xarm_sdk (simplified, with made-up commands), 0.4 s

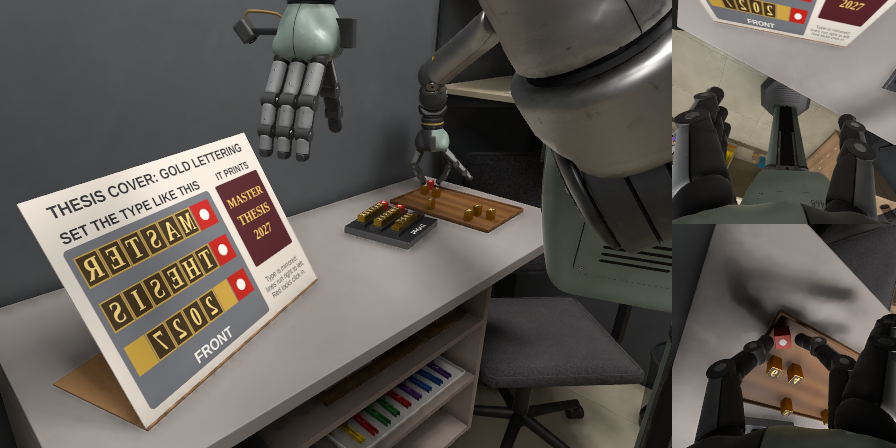R 410 -749 884, -6 -2 -100, -97 -25 6, 24, tips 0 -21 145, 23 100 131, 0 20 146, -23 103 129. L 408 51 1179, 0 0 -100, 0 -100 0, 126, tips 0 76 145, 23 -74 147, 0 -74 147, -23 -74 147. Base. Camera 147 613 1316, 35 -85 -39, -92 -38 1
right.set_servo_cartesian([410.0, -749.2, 884.2, 176.4, -0.2, -75.3])
right.set_gripper_position(162)
right.move_thumb(0.0, -21.4, 144.8)
right.move_index(23.0, 100.4, 131.1)
right.move_middle(0.0, 20.4, 146.5)
right.move_ring(-23.0, 102.8, 129.0)
left.set_servo_cartesian([408.0, 50.8, 1179.0, -179.9, 0.1, 0.0])
left.set_gripper_position(850)
left.move_thumb(0.0, 75.7, 144.9)
left.move_index(23.0, -74.0, 146.6)
left.move_middle(0.0, -74.0, 146.6)
left.move_ring(-23.0, -74.0, 146.6)
base.move(0.0, 0.0, 0.0)

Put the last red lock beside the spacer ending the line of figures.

right.set_servo_cartesian([410.9, -749.4, 883.1, 176.5, -0.3, -75.3])
right.set_gripper_position(100)
right.move_thumb(0.0, -16.4, 144.8)
right.move_index(23.0, 102.4, 129.1)
right.move_middle(0.0, 15.4, 146.5)
right.move_ring(-23.0, 102.2, 128.9)
left.set_servo_cartesian([408.2, 51.0, 1178.9, -180.0, 0.1, 0.0])
base.move(0.0, 0.1, 0.0)
